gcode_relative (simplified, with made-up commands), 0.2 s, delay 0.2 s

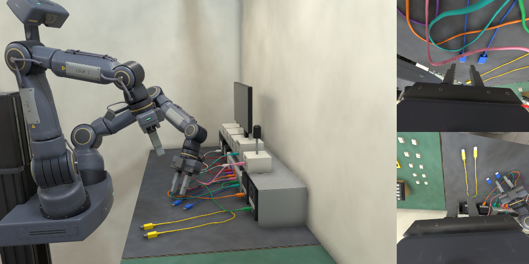R 397 -308 273, 30 6 -95, -21 98 0, 20. L 445 -79 53, -35 -36 -87, 72 -69 0, 33. Base. Camera 448 -1214 521, 7 97 -22, 100 -8 -4

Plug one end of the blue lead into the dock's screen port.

T2 G91 G1 X-0.3 Y-0.1 Z-12.3
